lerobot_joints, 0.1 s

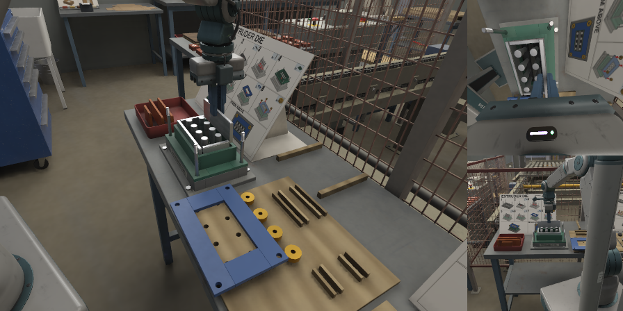R joints 14 28 20 94 -10 60 121, 585 8 138, 0 0 -100, 93 -36 0, 8. Torso joints 502. Base. Camera 143 -404 427, 64 51 -57, 64 -76 3
{"j1.pos": 13.8, "j2.pos": 27.8, "j3.pos": 19.9, "j4.pos": 93.9, "j5.pos": -10.5, "j6.pos": 60.2, "j7.pos": 120.6, "grip.pos": 7, "t1.pos": 501.9, "forward.pos": 0.0, "left.pos": 0.0, "turn_left.pos": 0.0}

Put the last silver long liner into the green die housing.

{"j1.pos": 13.6, "j2.pos": 28.6, "j3.pos": 19.5, "j4.pos": 95.0, "j5.pos": -10.8, "j6.pos": 58.3, "j7.pos": 120.8, "grip.pos": 0, "t1.pos": 502.0, "forward.pos": 0.1, "left.pos": 0.0, "turn_left.pos": 0.0}
